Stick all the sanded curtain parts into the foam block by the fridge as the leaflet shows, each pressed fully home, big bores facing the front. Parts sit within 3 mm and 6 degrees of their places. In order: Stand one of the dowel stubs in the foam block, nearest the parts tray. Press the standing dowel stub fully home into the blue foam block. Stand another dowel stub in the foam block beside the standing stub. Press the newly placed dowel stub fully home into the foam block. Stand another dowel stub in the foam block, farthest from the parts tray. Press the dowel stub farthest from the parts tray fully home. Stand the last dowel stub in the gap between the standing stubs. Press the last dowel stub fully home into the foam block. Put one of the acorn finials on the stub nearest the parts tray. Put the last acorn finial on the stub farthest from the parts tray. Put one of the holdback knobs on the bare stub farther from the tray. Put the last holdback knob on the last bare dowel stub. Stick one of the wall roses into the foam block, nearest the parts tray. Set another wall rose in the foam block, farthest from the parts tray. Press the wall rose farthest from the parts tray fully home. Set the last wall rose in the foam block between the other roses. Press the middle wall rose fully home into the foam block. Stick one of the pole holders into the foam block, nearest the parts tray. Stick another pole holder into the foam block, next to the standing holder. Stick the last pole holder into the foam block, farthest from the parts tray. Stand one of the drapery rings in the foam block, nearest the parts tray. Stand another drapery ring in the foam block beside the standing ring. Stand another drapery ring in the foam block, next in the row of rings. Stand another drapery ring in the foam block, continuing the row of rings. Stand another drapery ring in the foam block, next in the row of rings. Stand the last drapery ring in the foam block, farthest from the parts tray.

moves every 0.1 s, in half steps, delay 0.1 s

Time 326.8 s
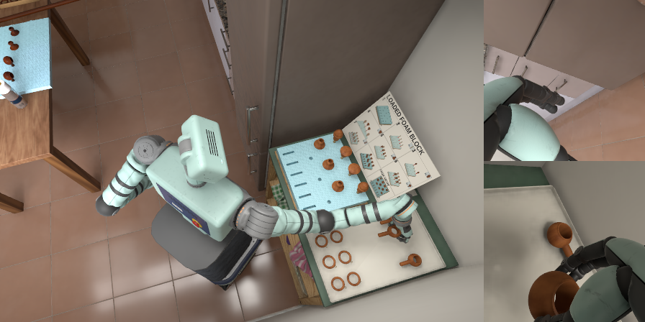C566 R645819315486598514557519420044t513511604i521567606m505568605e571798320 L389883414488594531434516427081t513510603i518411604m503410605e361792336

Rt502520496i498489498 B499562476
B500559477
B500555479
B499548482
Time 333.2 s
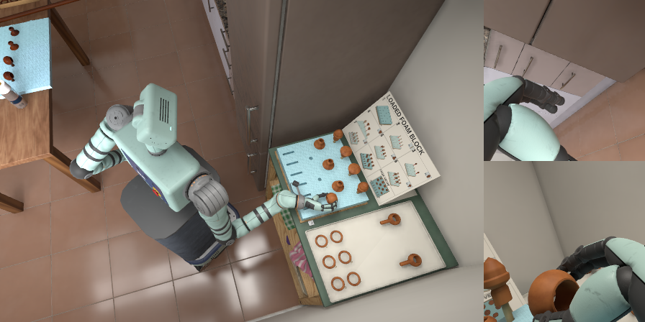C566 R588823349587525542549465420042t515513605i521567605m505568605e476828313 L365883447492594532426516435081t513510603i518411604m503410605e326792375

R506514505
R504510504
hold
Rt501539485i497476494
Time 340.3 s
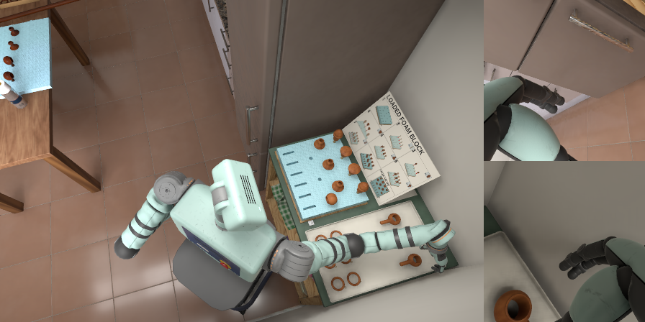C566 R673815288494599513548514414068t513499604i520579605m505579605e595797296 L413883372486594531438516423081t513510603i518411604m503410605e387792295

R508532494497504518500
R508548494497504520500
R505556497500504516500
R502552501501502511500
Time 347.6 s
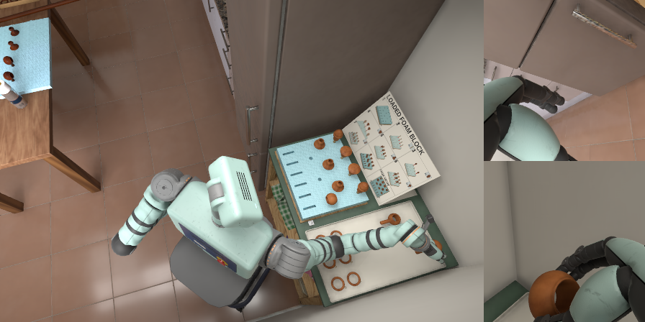C566 R664790295549581532552502415045t513511604i520568605m505569605e581809298 L408883377486594531438516423081t513510603i518411604m503410605e383792298

B508544500
B509550500
B509556501
B510560501
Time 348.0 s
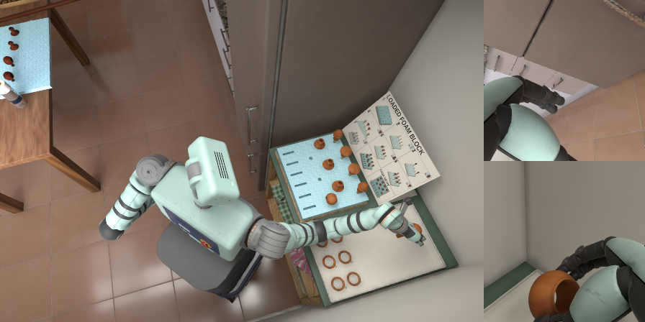C566 R649789311549581532552502415045t513511604i520568605m505569605e567809312 L393883392486594531438516423081t513510603i518411604m503410605e369792312

B511564501
B512566501
B512567500
B511567500
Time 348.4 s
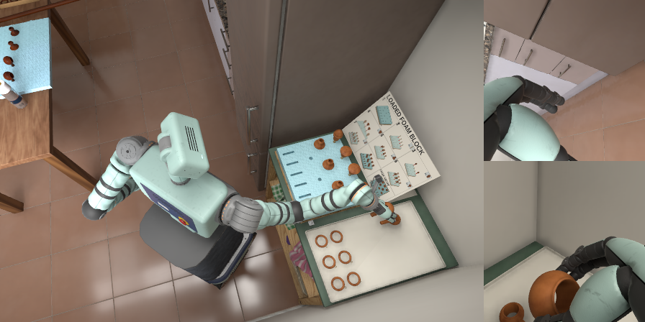C566 R628789332549581532553502415045t513511604i520568605m505569605e547809332 L372883412486594530439516423081t513510603i518411604m503410605e349792331

B511566501
B511564501
B511560501
B510556501
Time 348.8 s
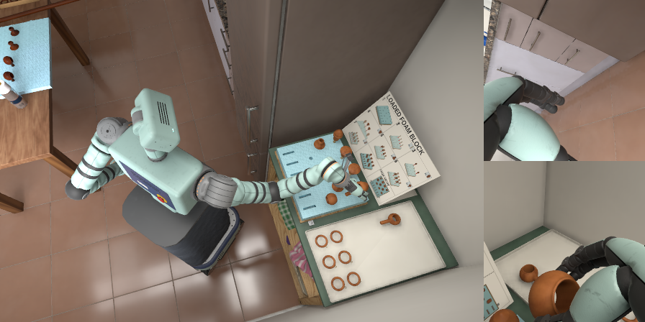C566 R606789352549581532553502415045t513511604i520568605m505569605e525809352 L350883432486594530439516423081t513510603i518411604m503410605e327792352

B509551500
B508544500
B506537501
B505529501
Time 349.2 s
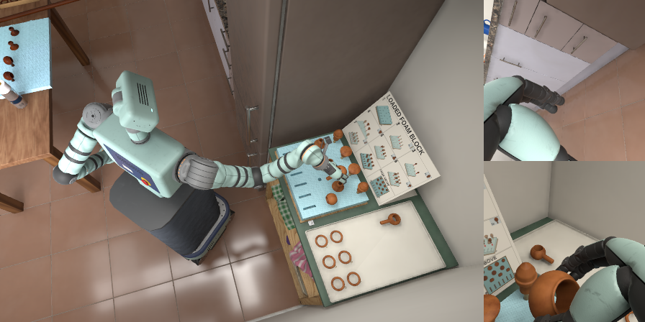C566 R590789369549581532553501415045t513511604i520568605m505569605e509809369 L334883448486594530439516422081t513510603i518411604m503410605e310792368

B504521500
B502513500
hold
hold
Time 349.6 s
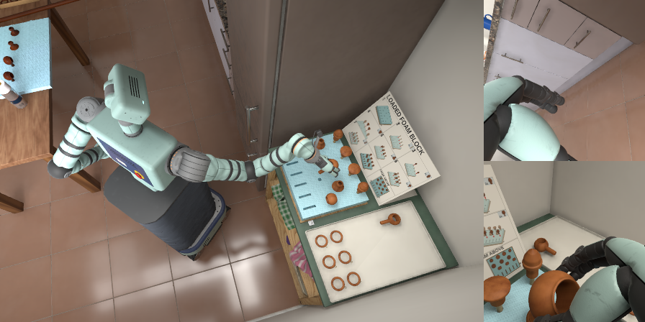C566 R584789374549581532553502415045t513511604i520568605m505569605e501809376 L328883453486594530439516422081t513510603i518411604m503410605e303792374

R502500494501500496500
R496502499506500479500
R488504505513500462500
R484504506515500454500
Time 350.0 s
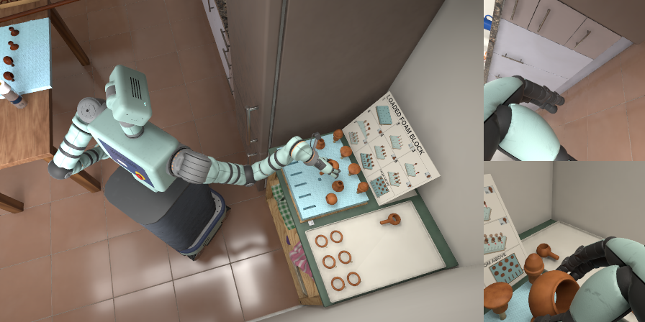C566 R585790374558574535553499415045t513511604i520568605m505569605e499812373 L329883452486594530439516422081t513510603i518411604m503410605e303792375

R485510502516502452500
R487524501516500451500e427544421
R491538504514500450500e422538424
R490560506513500454500e418530444
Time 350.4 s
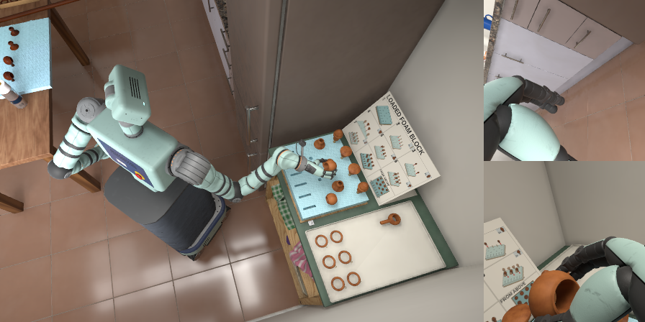C566 R583793374580544541550489414045t513511604i520568605m505569605e484823358 L328883452486594530439516422081t513510603i518411604m503410605e303792375

R490576506511500460500e425522456
R492582506508498471500e445512466
R495578505504498485500e463508485
R497558503504498495500
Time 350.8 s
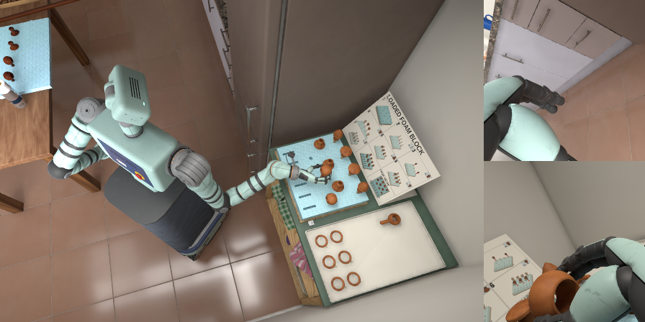C566 R581809375588519544547483413045t513511604i520568605m505569605e469828348 L328883452486594530439516422081t513510603i518411604m503410605e303792375

R499540502
R500520500500500500500
hold
Ri498489499m500491499
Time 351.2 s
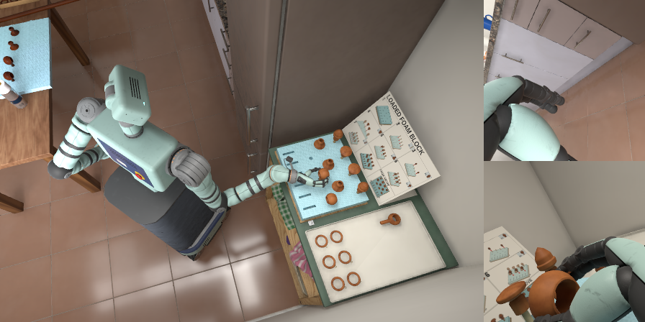C566 R581817376588517544547483413045t513511604i520568605m505569605e466829349 L328883452486594530439516422081t513510603i518411604m503410605e303792375

hold
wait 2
R499498502
hold
R501498502
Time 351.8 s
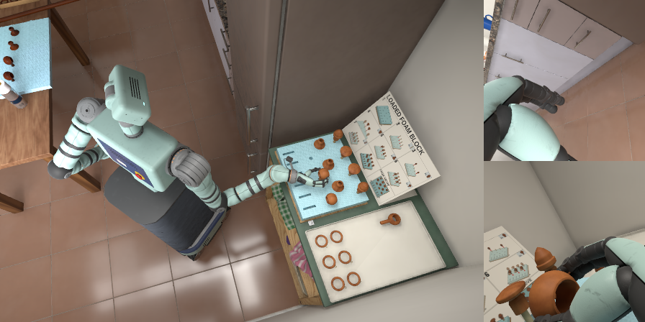C566 R581817376588518544547483413045t513511604i520568606m505569605e466829349 L328883452486594530439516422081t513510603i518411604m503410605e303792375

hold
hold
hold
R495502503499500498500
R494508507497502497500
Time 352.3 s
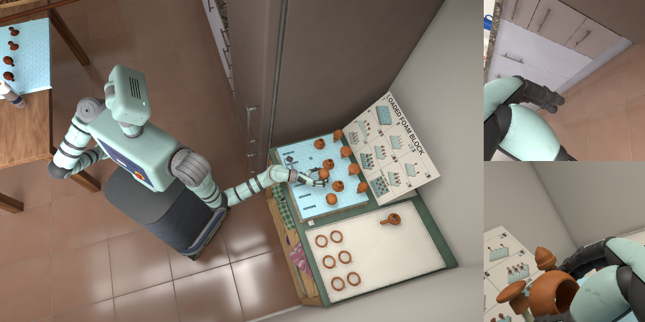C566 R581817376588518544547483413045t513512604i520568606m505569605e466829349 L328883452486594530439516422081t513510603i518411604m503410605e303792375

R496508505
R499506502
R500506500
R500506500
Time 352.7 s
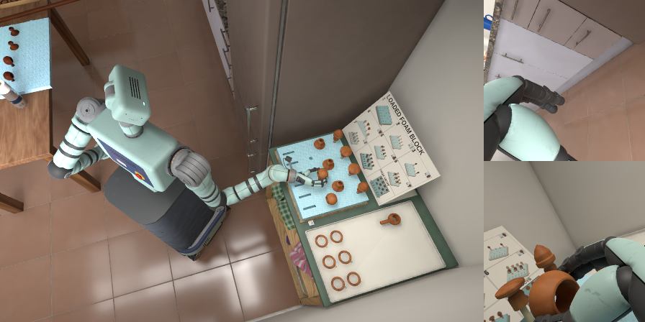C566 R580819377589517543546482413045t513512604i520568606m505569605e465829350 L328883452486594530439516422081t513510603i518411604m503410605e303792375

hold
hold
hold
R499502502t502530492i499484497m500485497
R499506502t503539486i498479495m500480494
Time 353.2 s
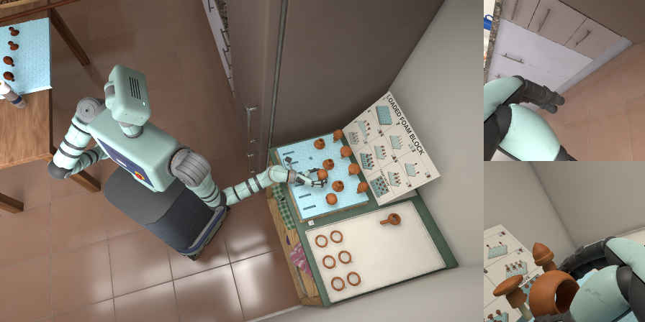C566 R580820376589517543546482413045t513512604i520568606m505569605e464829350 L328883452486594530439516422081t513510603i518411604m503410605e303792375

R499508502t503539486
R499510502t503540485i498477495m500479494
hold
R501504502
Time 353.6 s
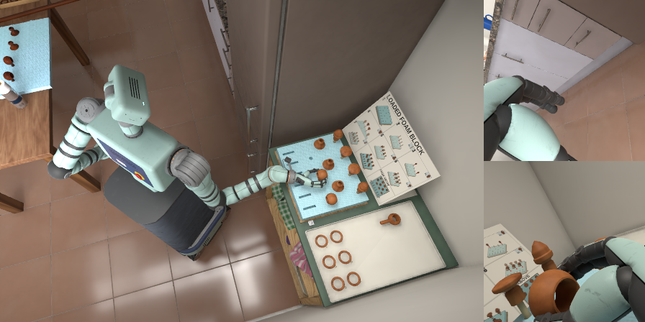C566 R580821377589517543546481413043t513513604i520568605m506568605e464829351 L328883452486594530439516422081t513510603i518411604m503410605e303792375

hold
hold
R500500500
R502500499
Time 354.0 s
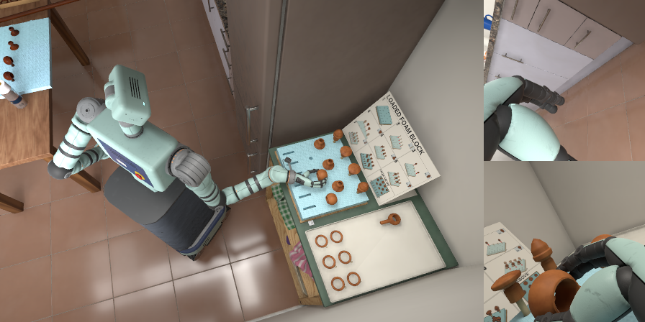C566 R580822377589517543546482413043t513512604i521568605m506568605e464829351 L328883452486594530439516422081t513510603i518411604m503410605e303792375

R502504501
R502506501
R502510501
R503512503
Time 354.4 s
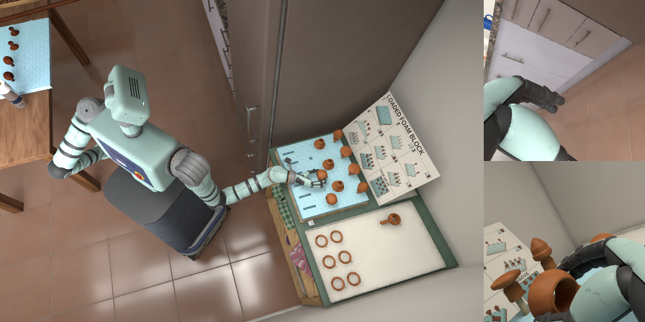C566 R580823377589517543546482413043t513512604i521568605m506568605e464829351 L328883452486594530439516422081t513510603i518411604m503410605e303792375

R503514503
R503514503
hold
R506510502
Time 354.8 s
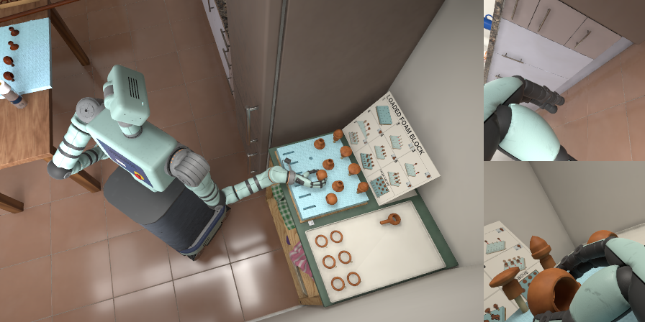C566 R580824377589517543546481413043t514513604i522568605m506568606e464829352 L328883452486594530439516422081t513510603i518411604m503410605e303792375

hold
R501502502
Rt501531491i497482497m499484496
R500500500t500511498i499494499m500494499
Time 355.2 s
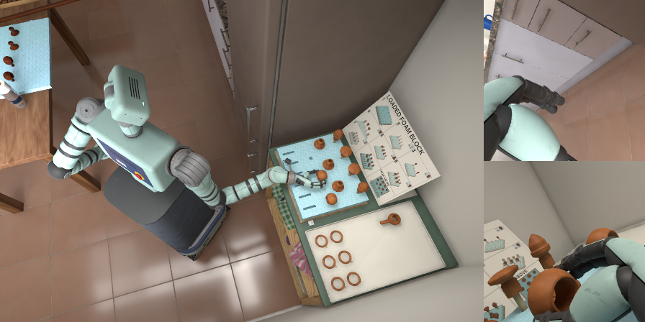C566 R581825377589517543546482413043t514513604i522568605m506568606e464829352 L328883452486594530439516422081t513510603i518411604m503410605e303792375

R501498498500500500500t500499500i500501500m500501500
R501498498t500499500i500501500
Rt500499500i500502500m500502500
Rt500499500i500502500m500502500
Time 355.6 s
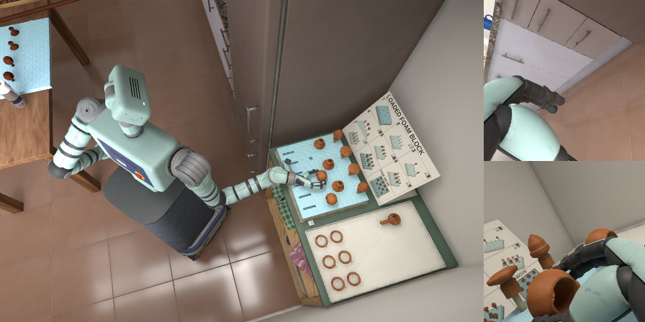C566 R580825377589517543546482413048t515509604i522570605m506570606e464829352 L328883452486594530439516422081t513510603i518411604m503410605e303792374

Rt500495500i500505500m500505500
Rt499489499i499510500m500510500
Rt499489500i499510500m499510500
Rt499494500i499505500m499505500
R499496502t499499500i499500499m499500499
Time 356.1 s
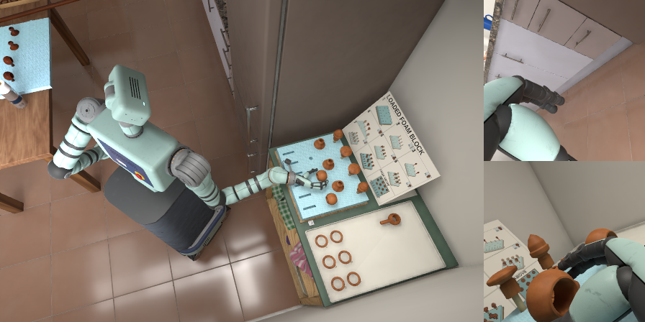C566 R581825376589517543546482413067t514500604i521580606m506579606e464829352 L328883452486594530439516422081t513510603i518411604m503410605e303792375

R499486504i499498500
R498474506m500499500
R496456507e506498493
R495438509e510498493
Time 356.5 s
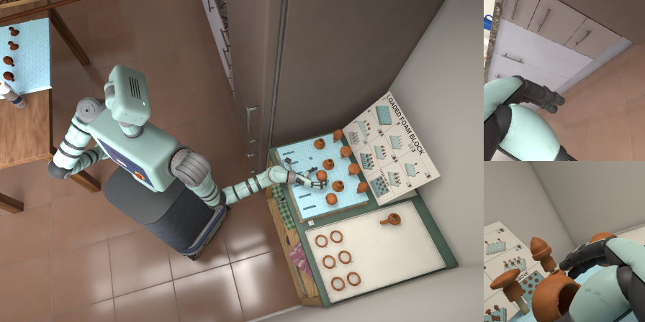C566 R580822377589517543546482413068t513499604i520579605m505579605e464829352 L328883452486594530439516422081t513510603i518411604m503410605e303792375

R498422508e518496497
R500408506499498502500e529494500
R507402506498498506500e543490502
R513402506499498510500e559484506
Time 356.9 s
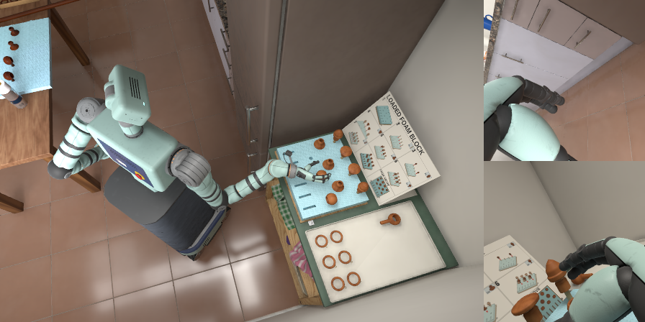C566 R580806379588518544546482413067t513499604i520579606m505579605e468828351 L328883452486594530439516422081t513510603i518411604m503410605e303792375

R524404511498494520500e579474520
R535412516496490530500e595462537
R546436521493488540500e602450550
R556462524491486547500
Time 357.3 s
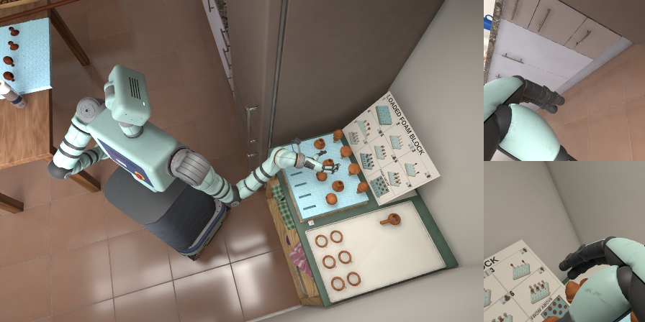C566 R585786381583531547552488416067t513499604i520579606m505579605e485823355 L328883452486594530439516422081t513510603i518411604m503410605e303792375

R559478525488484551500
R557492525488484549500
R552520523487486544500
R546544521487488538500
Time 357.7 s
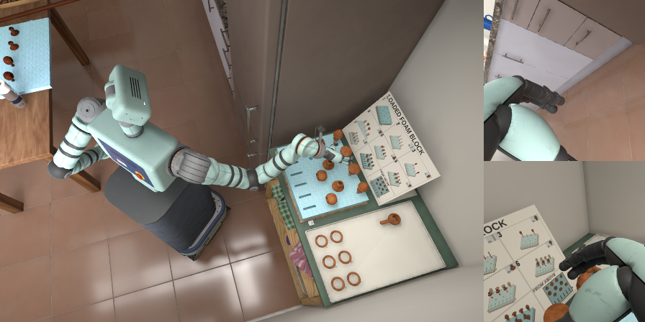C566 R597782386559562552564503423067t513499604i520579606m505579605e505808368 L328883453486594530439516422081t513510603i518411604m503410605e303792375

R532550513492492527500
R517546507496496515500
R505528504498498508500
hold
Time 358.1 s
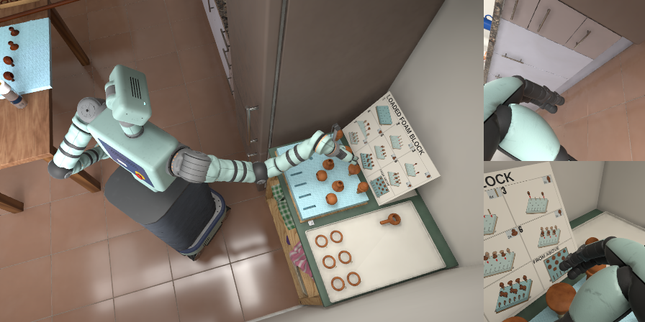C566 R604793390541576550568512427067t513499604i520579606m505579605e511801371 L328883453486594530439516422081t513510603i518411604m503410605e303792375

R498498499
Re502500492
hold
hold
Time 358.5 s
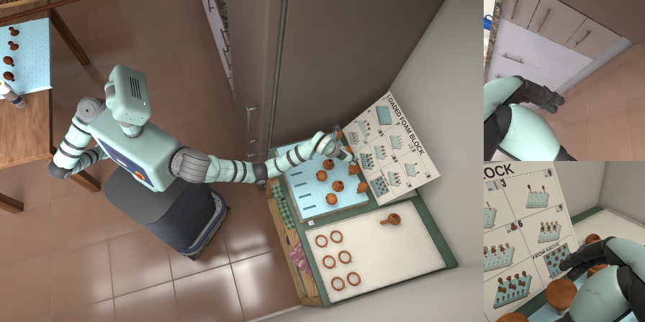C566 R604794390540577550568513428067t513499604i520579606m505579605e511801371 L328883453486594530439516422081t513510603i518411604m503410605e303792374

hold
hold
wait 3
B501498499
B504489494
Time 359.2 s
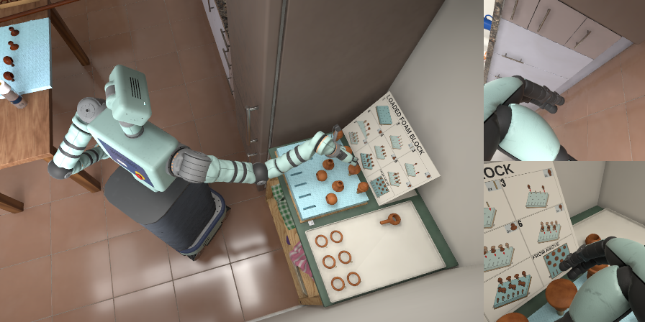C566 R604794390540577550568512427067t513499604i520579606m505579605e511801370 L328883453486594530439516422081t513510603i518411604m503410605e303792374

R500498500 B507476489
B510464484
B513454479
B515446475
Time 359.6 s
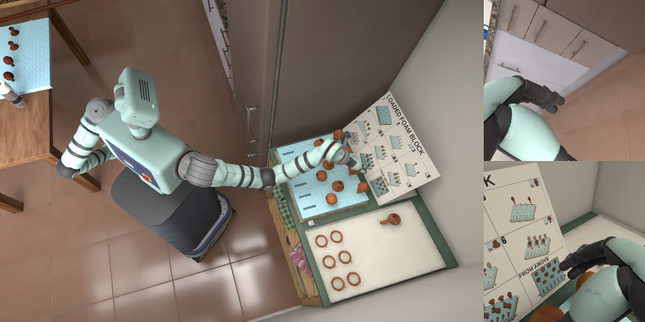C566 R615793378542577548565512425067t513499604i520579606m505579605e520801364 L343883452488594531436516425081t513510603i518411604m503410605e312792374

B516443474
B517442473
B516444474
B514449476
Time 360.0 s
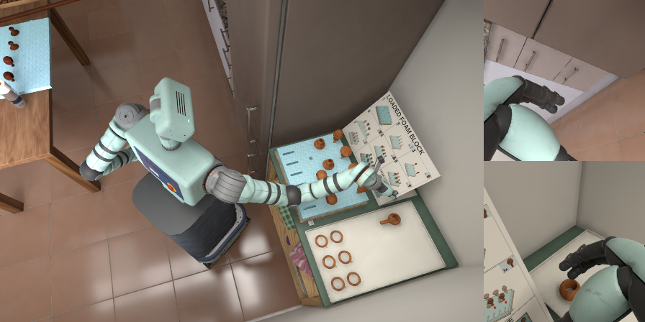C566 R641795351546577545558513420067t513499604i520579606m505579605e543801346 L375883447489594532430516430081t513510603i518411604m503410605e337792373

B513456480
B510467485
B506479490
B502491496
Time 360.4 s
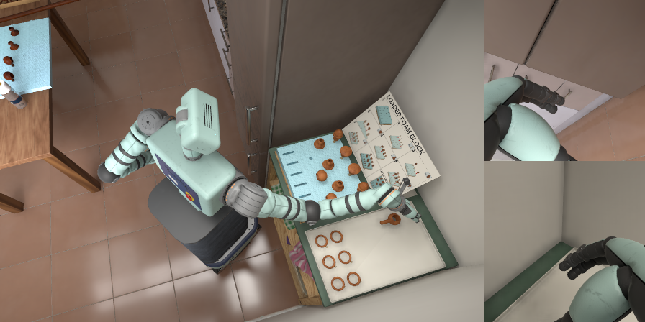C566 R657795331548577543554513417067t513499604i520579606m505579605e559801330 L396882442491594533426516434081t513510603i518411604m503410605e355792370

hold
hold
hold
hold
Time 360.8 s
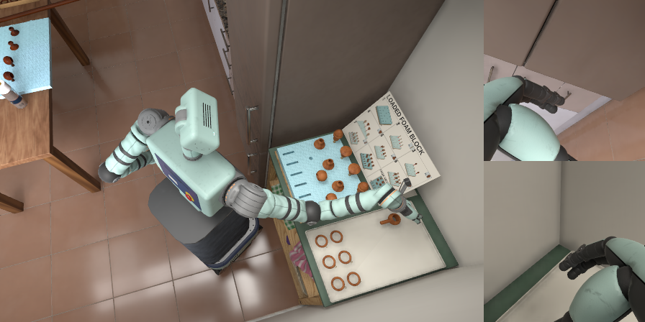C566 R655793331549577542554512416067t513499604i520579606m505579605e561801328 L396883442492594532426516435081t513510603i518411604m503410605e357792370

hold
hold
hold
hold
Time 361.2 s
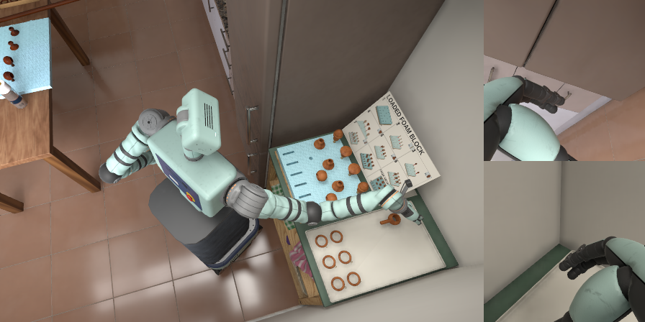C566 R657795330548577542554513416067t513499604i520579606m505579605e561801328 L397883442491594532426516435081t513510603i518411604m503410605e357792370

R502520502500498504500
R512550501499498508500
R516574502497498508500
R514592501497498508500
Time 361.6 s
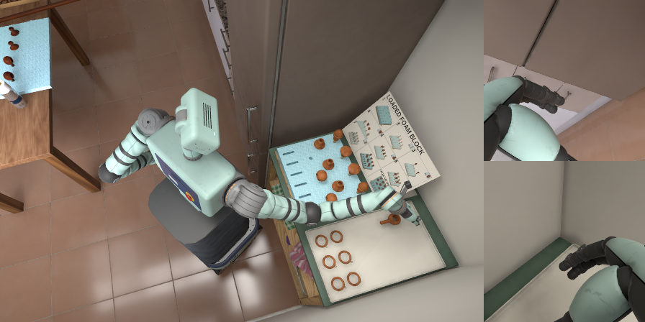C566 R658802331545579542554514417067t513499604i520579606m505579605e561801327 L396883442492594532426516435081t513510603i518411604m503410605e357792370

R510600501499498506500
R506598501500498504500
R502584500500500502500e488512481
R500566500
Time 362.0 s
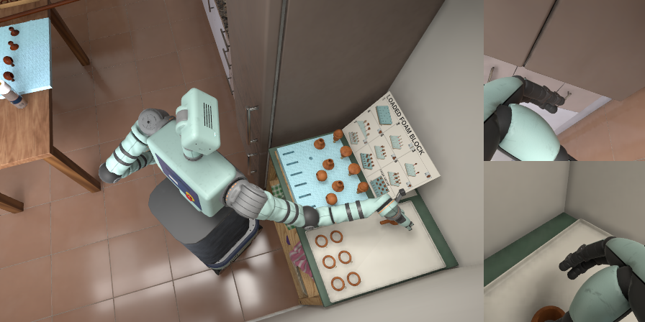C566 R660825331540581542554516418067t513499604i520579606m505579605e558804324 L396883442492594532426516435081t513510603i518411604m503410605e357792370

R498536498
hold
hold
hold
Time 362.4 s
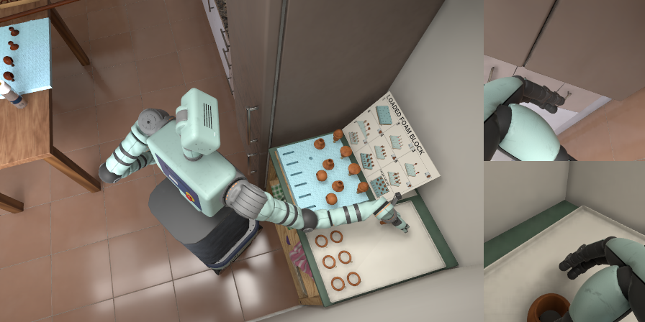C566 R660832330540581542554516417067t513499604i520579606m505579605e557806322 L396883442492594532426516435081t513510603i518411604m503410605e357792370

R498496502
hold
R500502502
R500514502
R500526504500500502500
R497530506
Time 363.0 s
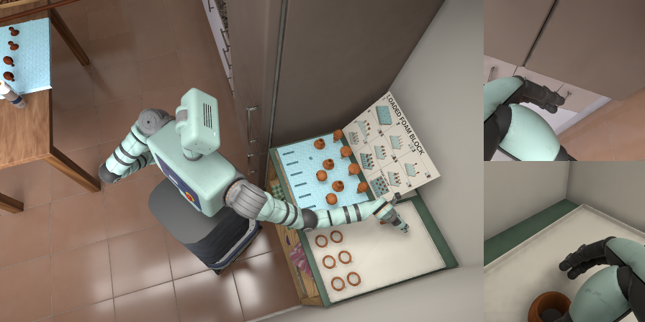C566 R661834331541581542554516417067t513499604i520579606m505579605e557806322 L396883442492594532426516435081t513510603i518411604m503410605e357792370

R495528506
R496522504
R496514502
R498504502
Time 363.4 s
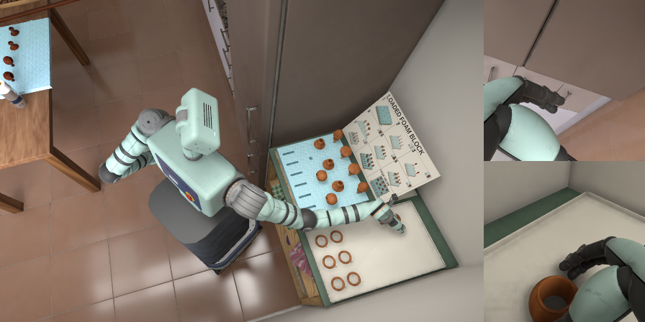C566 R660840332540582542554516417067t513499604i520579606m505579605e556806323 L396883442492594532426516435081t513510603i518411604m503410605e357792370

hold
hold
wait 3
R500496498
hold
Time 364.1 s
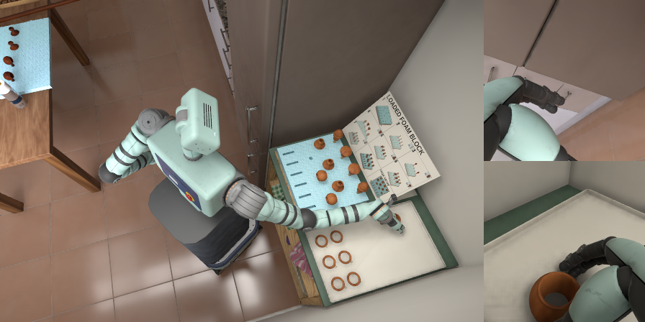C566 R660841332540582542554516417067t513499604i520579606m505579605e556806323 L396883442492594532426516435081t513510603i518411604m503410605e357792370

hold
hold
Rt500506500i500496500m500495500
hold
Rt500506500i500496500m500495500
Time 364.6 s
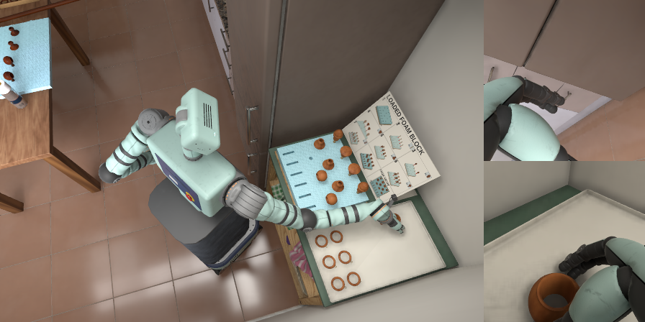C566 R660841331540582542554516417062t513502604i520577606m505577605e556806323 L396883442492594532426516435081t513510603i518411604m503410605e357792370

Rt500506500i500496500m500495500
Rt500506500i500496500m500495500
Rt500505500i500496500m500495500
Rt500505500i500496500m500495500
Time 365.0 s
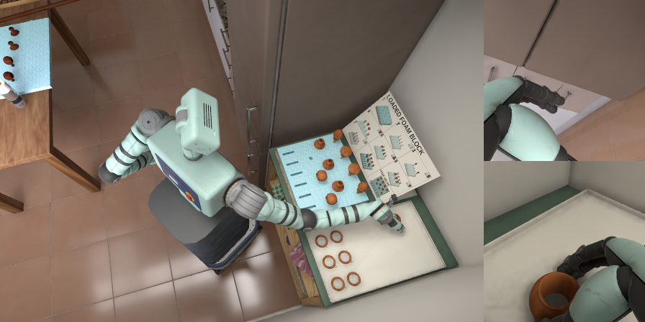C566 R660841331540582542554516417050t513509604i520572606m505571605e556806323 L396883442492594532426516435081t513510603i518411604m503410605e357792370

Rt499500500i500496500m500498500
Ri500495500m500500499
Rt500501500i500500499m500499500
Rt501510499i500498499m500496499
Rt501518498i499495500m500492499
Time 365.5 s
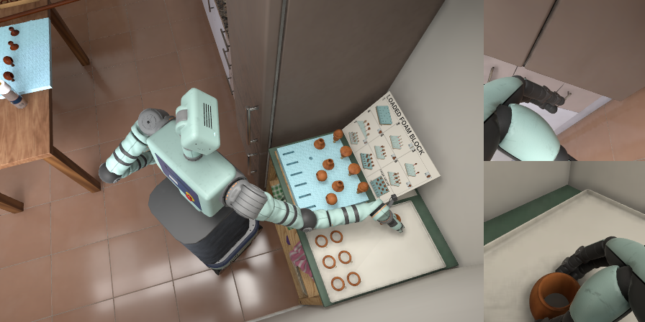C566 R660841331540582542554516417048t513508604i520568605m505569605e556806323 L396883442492594532426516435081t513510603i518411604m503410605e357792370

Rt501521497i499492500m500490498
Rt501519497i499491500
R498492502t501519497i499490499m500488498
R498486502
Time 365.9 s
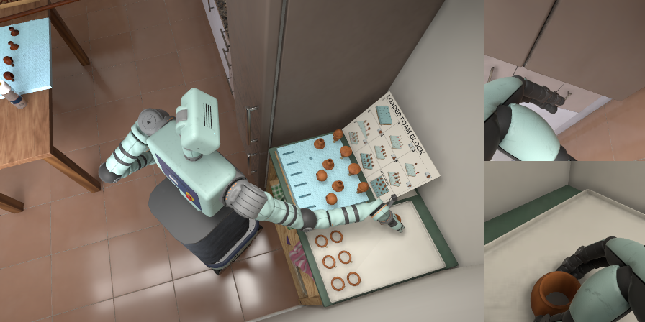C566 R660841331540582542554516417044t513512604i520568605m505569605e556806323 L396883442492594532426516435081t513510603i518411604m503410605e357792370

R498480500
R500478500
R500482500
R498488500
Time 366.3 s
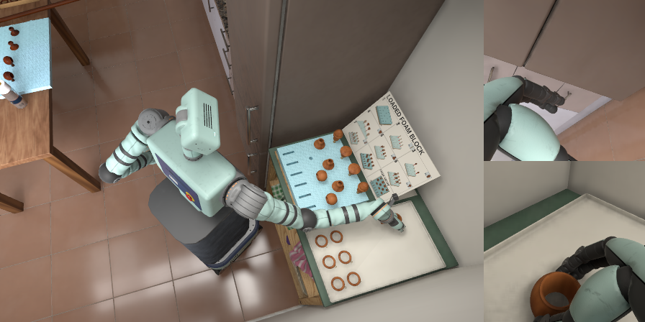C566 R660838331540582542554516417044t513511604i520568605m505568605e556806323 L396883442492594532426516435081t513510603i518411604m503410605e357792370

hold
hold
R491480493500492500500
R478464480500482500500
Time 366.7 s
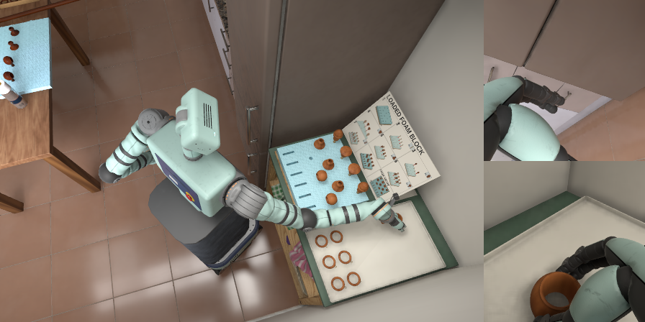C566 R660837331540582542554516417044t513511604i520568605m505568605e556806323 L396883442492594532426516435081t513510603i518411604m503410605e357792370

R456466458500468502500
R437474440500454504500
R428484431500446504500e453516407
R426492429500442504500
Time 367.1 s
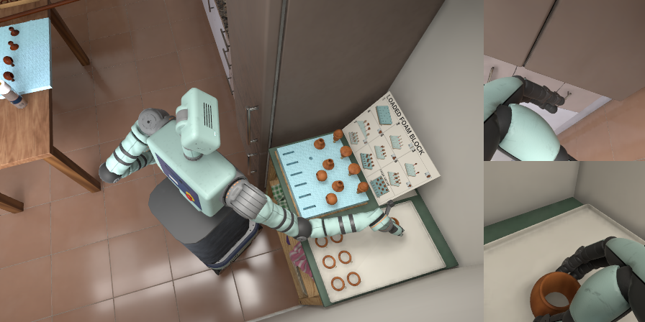C566 R651831323528582549571517432044t513511604i520568605m505568605e550811312 L396883442492594532426516435081t513510603i518411604m503410605e357792370

R428496431498444502500
R434498437498448502500
R454506457500462502500
R474514475502478502500
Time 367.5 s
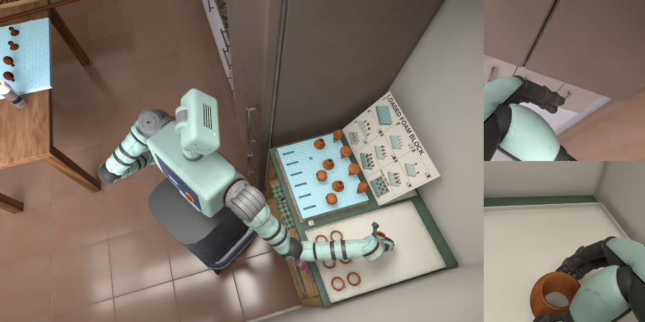C566 R635831308505584555593517466044t513511604i520568605m505568605e540811294 L396883442492594533426516435081t513510603i518411604m503410605e357792370

R489508491
R496500500500498502500
hold
hold
